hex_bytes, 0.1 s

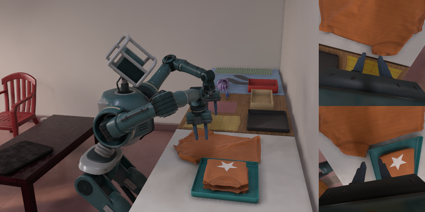R 173 645 1508, 11 99 -3, 96 -12 -25, 35. L 267 648 1843, 11 99 -3, -96 12 26, 35. Base. Camera 781, -1 31 95, 100 3 0

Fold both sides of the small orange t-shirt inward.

7DB7667F784E800800AEB7F28937FA7B97F47E7AF4800800800
